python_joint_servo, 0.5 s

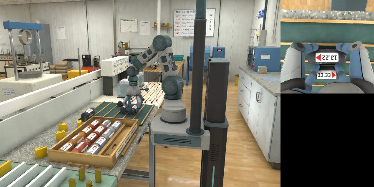R joints 82 -63 9 129 0 43 -65, 363 -260 48, 0 0 -100, 70 72 0, 78, tips 0 -49 157, 49 0 157, 0 49 157, -49 0 157. Torso joints 552. Base. Camera -46 1262 537, 22 -94 -24, -97 -23 -1
arm.servo_j([1.431, -1.106, 0.156, 2.244, 0.005, 0.746, -1.128])
arm.gripper.move(0.078)
arm.move_thumb(0.000, -0.049, 0.157)
arm.move_index(0.049, 0.000, 0.157)
arm.move_middle(0.000, 0.049, 0.157)
arm.move_ring(-0.049, 0.000, 0.157)
torso.move(0.552)
base.move(0.000, 0.000, 0.000)

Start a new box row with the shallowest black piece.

arm.servo_j([1.432, -1.106, 0.154, 2.244, 0.005, 0.745, -1.129])
arm.gripper.move(0.068)
arm.move_thumb(0.000, -0.044, 0.157)
arm.move_index(0.044, 0.000, 0.157)
arm.move_middle(0.000, 0.044, 0.157)
arm.move_ring(-0.044, 0.000, 0.157)
